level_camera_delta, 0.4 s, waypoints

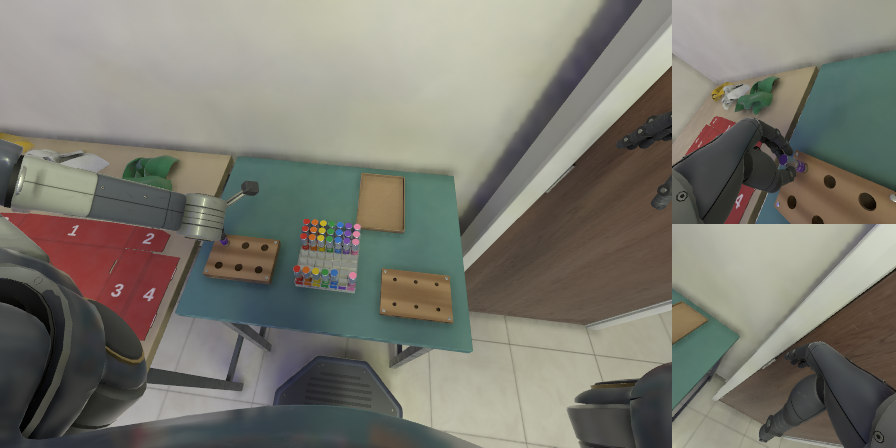R 466 337 298, 0 100 0, 12 0 99, 96, tips 15 -12 123, 21 106 124, 4 106 125, -13 107 122, -28 104 102. L -281 601 340, 0 100 0, 69 0 -72, 15, tips 15 -32 125, 24 -62 126, 6 -63 126, -10 -40 66, -22 -39 59. Base. Head 7 59. Camera 1547, 0 86 51, 100 0 0

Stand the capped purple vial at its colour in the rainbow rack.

R500500500 L500502500500500500485t500491497i499505499m500505498r500500499l500501500 B500500500
